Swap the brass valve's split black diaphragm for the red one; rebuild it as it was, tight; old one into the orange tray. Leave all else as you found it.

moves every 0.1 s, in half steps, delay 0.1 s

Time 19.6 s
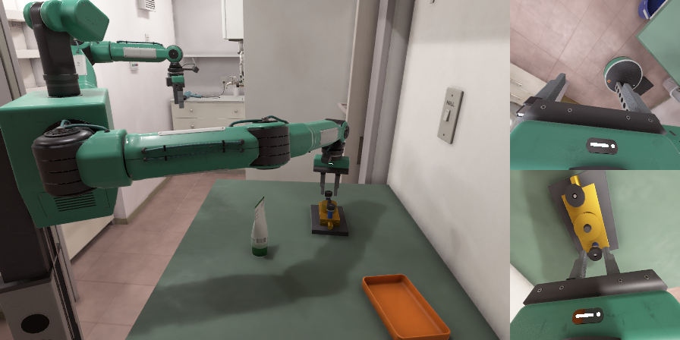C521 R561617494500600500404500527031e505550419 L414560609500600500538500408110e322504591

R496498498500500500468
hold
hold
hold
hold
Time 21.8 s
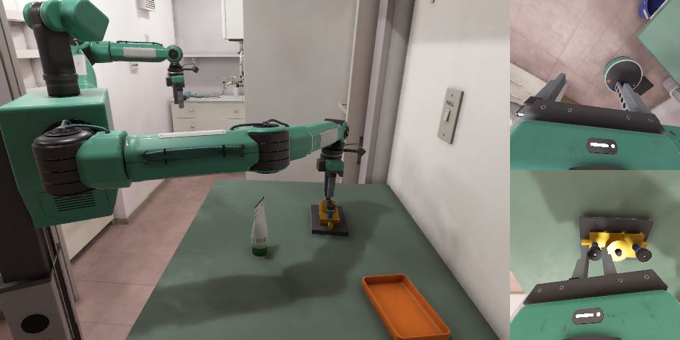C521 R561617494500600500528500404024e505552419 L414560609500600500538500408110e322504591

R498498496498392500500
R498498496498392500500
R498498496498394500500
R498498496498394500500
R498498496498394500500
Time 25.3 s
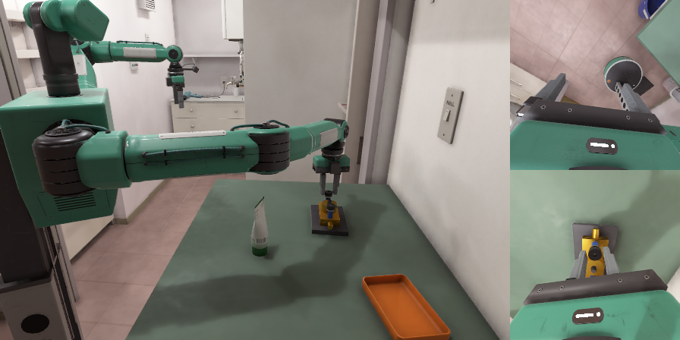C521 R561617493500600500600500490031e505553419 L414560609500600500538500408110e322504591

R498498496500606498500
R498498498500608500500
R498498498500608500500
R498500498500606498500
R498498496500608498500e499494506
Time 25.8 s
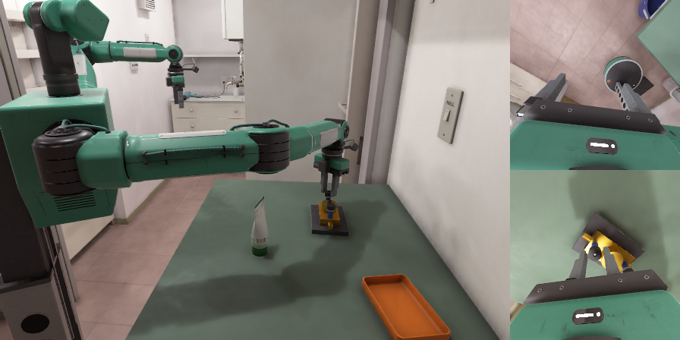C521 R561617494500600500545500411031e505553419 L414560609500600500538500408110e322504591

R498498496500608500500
R496498496500608500500
R496498496500608500500
R498496496500606498500
R498498498500606498500
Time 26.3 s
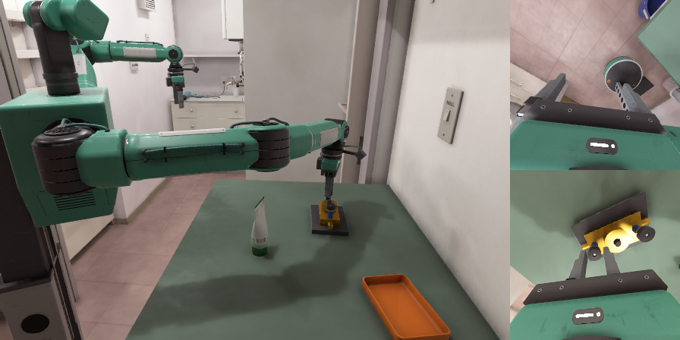C521 R561617493499600500456500410031e505551419 L414560609500600500538500408110e322503591

R498498498500608500500
R498498496500610500500
R498498496500608498500
R498498496500608498500
R498498498502600500500
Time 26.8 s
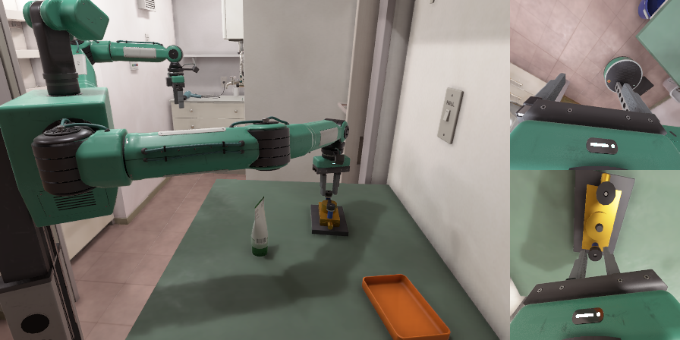C521 R561617493500600500400500501031e505551419 L414560609500600500538500408110e322503591

R498498498502562500500
hold
hold
R496496498500500500468
hold
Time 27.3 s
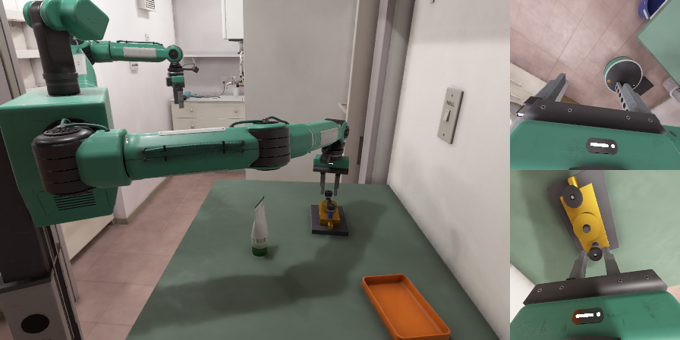C521 R561617494500600500404500529025e505551419 L414560609500600500538500408110e322503591

R498498496
hold
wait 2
R498498496500454500500
R498498496500410500500
R498498498500396500500
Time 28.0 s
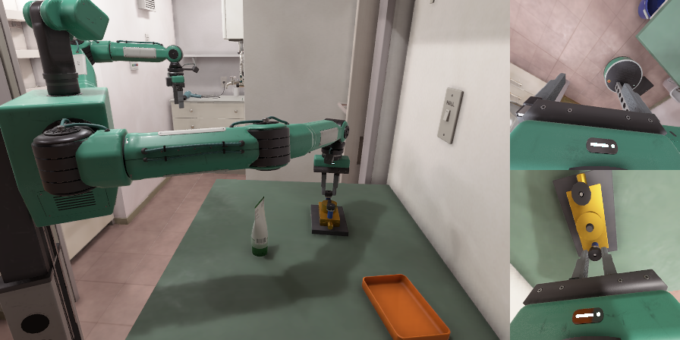C521 R561617494500600500400500495024e505551419 L414560609500600500538500408110e322503591

R498498498500394500500
R498498496500394500500
R498498496500394502500
R496498496500394502500
R496498496500394502500
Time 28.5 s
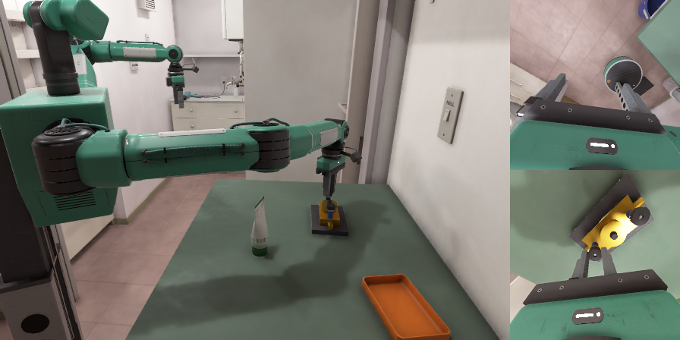C521 R561617494500600500450500413024e505552419 L414560609500600500538500408110e322503591

R496498496498392502500
R496498496498392502500
R496498496498394502500
R496498496498394502500
R496498496498394500500
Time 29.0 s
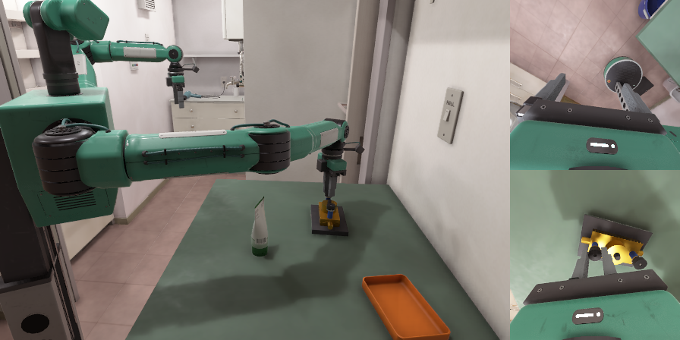C521 R561617494500600501538501407024e505552419 L414560609500600500538500408110e321503591

R496498496498394500500
R496498496498394500500
R498498496498392500500
R498498496498392500500
R498498496498394500500
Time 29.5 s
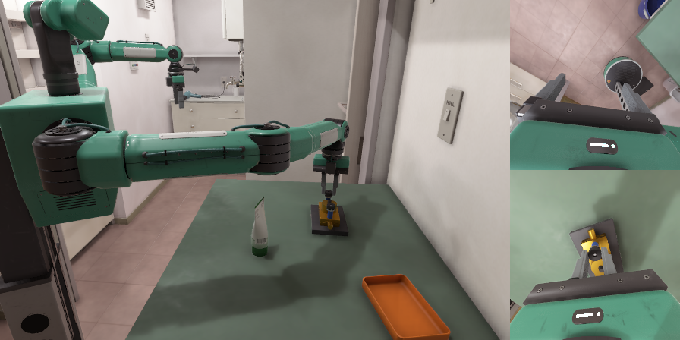C521 R561617494500600500599500483024e505553419 L414560609500600500538500408110e321503591

R499498494498392500500
R499498494500394500500
R498498496500394500500
R498498496500394500500
R498498496500394500500
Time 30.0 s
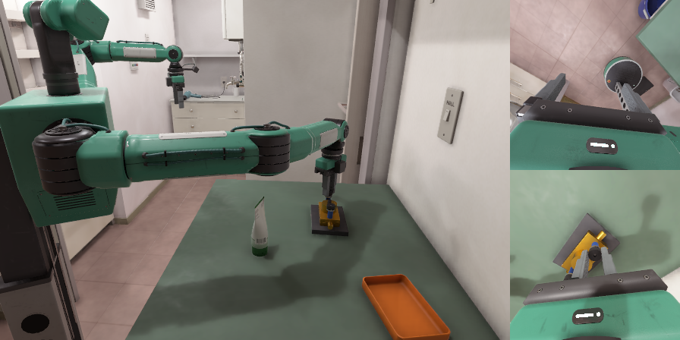C521 R561617494500600500559500581024e505554418 L414560609500600500538500408110e322503591

R498498496500394500500
R498498496500394500500
R498498496500394500500
R498498496498394500500
R498498496498400500500
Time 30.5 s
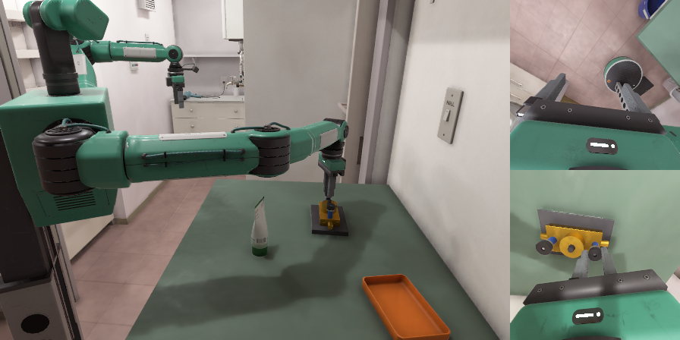C521 R561617494500600501463500593024e505554418 L414560609500600500538500408110e322503591

R498498496500432500500
R498498496500468500510
R498498496498488500507
R498498496498504500500
R498498498500546500500
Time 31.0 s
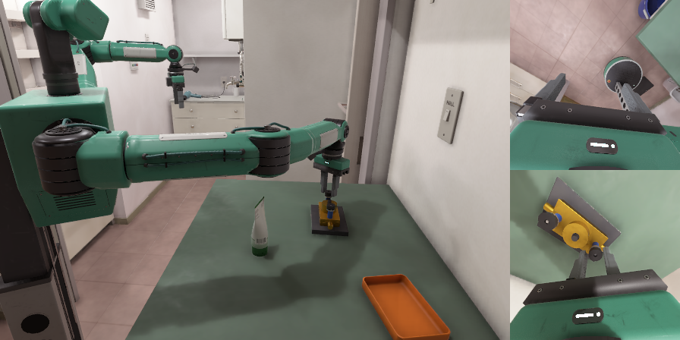C521 R561617493500600500435500576031e505554418 L414560609500600500538500408110e322503591

R498498498500586500500
R496498498500604500500e497494510
R496498498500608498500
R498496496500608498500
R498498496502608498500
